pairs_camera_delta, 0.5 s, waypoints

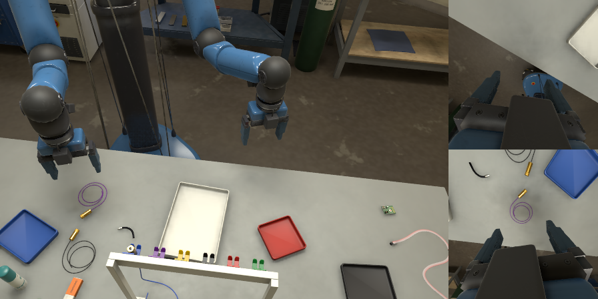R -378 51 825, -5 64 77, -97 16 -19, 94. L 108 -38 928, -5 64 77, -97 16 -19, 94. Base. Camera 815, 5 -64 -77

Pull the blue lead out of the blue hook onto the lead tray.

R: position x=+0 y=-1 z=+0 | L: position x=+0 y=-1 z=+0 | base forward=+66 left=+0 turn_left=+0.0
